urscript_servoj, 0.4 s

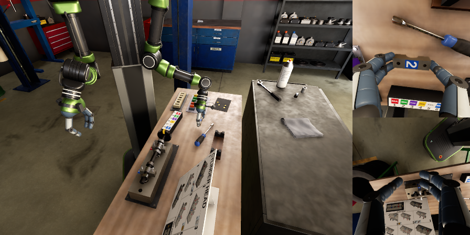R joints -7 -7 125 -26 -87 -143, 448 -221 1110, 0 0 -100, -82 57 0, 35, tips 0 -27 146, 12 25 147, -12 25 147. L joints 65 -22 96 40 -82 73, 228 374 861, -1 1 -100, 84 -54 -1, 68, tips 0 44 145, 12 -42 146, -12 -42 147. Torso joints 838. Base. Camera 1079 40 1599, -77 16 -62, 22 97 -2
servoj([-0.1287, -0.1214, 2.1880, -0.4468, -1.5148, -2.5045]) # right
rq_move(185) # right
set_thumb([0.000, -0.027, 0.146]) # right
set_index([0.012, 0.025, 0.147]) # right
set_middle([-0.012, 0.025, 0.147]) # right
servoj([1.1310, -0.3917, 1.6726, 0.6897, -1.4264, 1.2824]) # left
rq_move(117) # left
set_thumb([0.000, 0.044, 0.145]) # left
set_index([0.012, -0.042, 0.146]) # left
set_middle([-0.012, -0.042, 0.147]) # left
set_torso([0.838])
set_base([0.000, 0.000, 0.0000])

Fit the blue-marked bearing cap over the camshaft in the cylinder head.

servoj([-0.1292, -0.1207, 2.1872, -0.4478, -1.5156, -2.5049]) # right
servoj([0.7200, -0.2700, 1.6046, 0.5322, -1.7366, 0.9363]) # left
rq_move(148) # left
set_thumb([0.000, 0.026, 0.143]) # left
set_index([0.012, -0.027, 0.145]) # left
set_middle([-0.012, -0.027, 0.145]) # left
set_base([0.000, 0.000, -0.0001])
